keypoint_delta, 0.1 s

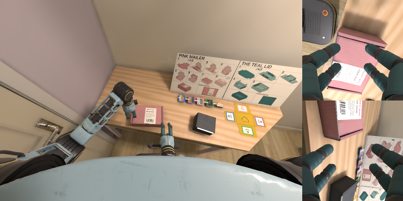R 79 620 167, 3 57 82, 2 -82 57, 58, tips 18 -37 132, 19 37 131, -19 37 131, -19 -37 131. L -121 618 276, 0 100 1, -22 -1 98, 37, tips 18 27 131, 19 -27 132, -19 -28 131, -19 28 131. Base. Head 0 60. Camera 775, 0 87 50, 100 0 0

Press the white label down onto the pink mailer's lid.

R500500500500497503500504497t500500500i500500500m500500500r500500500 L535513491506501493494501511t500495500i500506500m500505500r500495500 B500500500
